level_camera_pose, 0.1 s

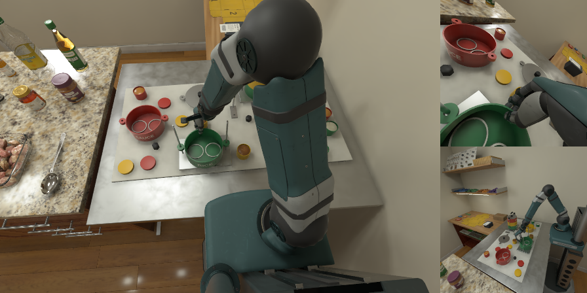R -81 691 440, -7 96 -26, -25 24 94, 2, tips 15 37 124, 24 54 125, 7 55 125. Base. Head -4 62. Camera 764, 0 88 47, 100 0 0
R480673360493596474475524594002t500500500i500500500m500500500 B500500500 E500500

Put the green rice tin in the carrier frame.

R480668360493596474475524594017t501492500i500509500m500508500
